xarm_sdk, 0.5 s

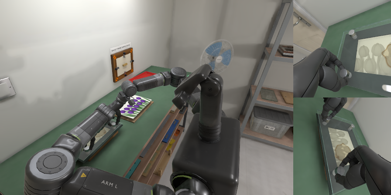R 534 -96 76, 0 0 -100, 63 78 0, 9, tips 16 30 124, 15 63 125, 7 45 63, -10 42 56, -22 42 51. L 533 104 76, 0 0 -100, -81 -59 0, 9, tips 15 -30 124, 15 -63 125, 7 -45 62, -10 -43 56, -22 -42 51. Base. Camera 46 434 652, 40 -77 -50, -88 -47 1
right.set_servo_cartesian([534.4, -96.1, 76.3, -180.0, -0.3, 141.1])
right.set_gripper_position(83)
right.move_thumb(15.8, 29.6, 124.0)
right.move_index(15.2, 63.3, 124.9)
right.move_middle(6.6, 44.8, 62.6)
right.move_ring(-9.9, 42.0, 56.0)
right.move_little(-21.8, 41.9, 50.8)
left.set_servo_cartesian([532.6, 103.5, 76.3, 179.9, -0.1, -54.0])
left.set_gripper_position(82)
left.move_thumb(15.0, -29.9, 124.1)
left.move_index(15.2, -63.1, 124.7)
left.move_middle(6.6, -45.2, 62.3)
left.move_ring(-10.0, -42.8, 56.0)
left.move_little(-22.0, -42.0, 50.7)
base.move(0.0, 0.0, 0.0)

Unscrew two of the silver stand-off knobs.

right.set_servo_cartesian([534.0, -96.7, 76.6, -180.1, -0.1, 183.7])
right.set_gripper_position(0)
right.move_thumb(16.1, 35.3, 123.0)
right.move_index(16.7, 57.9, 123.9)
right.move_middle(6.6, 44.8, 62.5)
right.move_ring(-10.0, 42.7, 55.9)
right.move_little(-21.3, 41.6, 51.0)
left.set_servo_cartesian([533.0, 103.8, 77.1, 179.8, 0.2, -11.1])
left.set_gripper_position(0)
left.move_thumb(15.2, -35.9, 123.1)
left.move_index(15.7, -57.6, 123.7)
left.move_middle(6.6, -45.2, 62.2)
left.move_ring(-10.1, -43.0, 55.8)
left.move_little(-21.5, -41.6, 50.9)
base.move(-0.1, -0.1, 0.0)
